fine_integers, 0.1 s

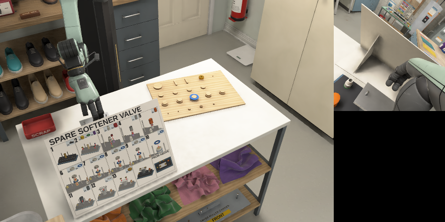R 637 306 175, 0 0 -100, 77 64 0, 68, tips 19 12 149, 31 100 150, 8 100 150, -13 48 80. Base. Camera 1536 791 1042, -73 -16 -66, -20 98 -1
63737,30602,17495,-13339,-28437,-17,6821,1927,1243,14856,3061,9958,14995,806,9990,14985,-1335,4829,7989,0,0,0

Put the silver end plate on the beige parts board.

63744,30610,16482,-13463,-28379,-15,6820,1934,1251,14858,3059,9976,14995,802,10023,14989,-1337,4828,7999,-2,-1,4
